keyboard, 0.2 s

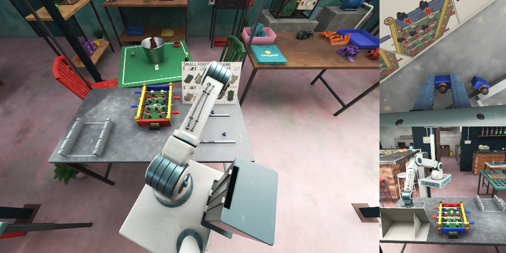R 128 784 707, 0 100 0, 86 0 -51, 22. Base. Head -67 56. Camera 811, 0 83 56, 100 0 0

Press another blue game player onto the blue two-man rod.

> a5 r22 s16 x11
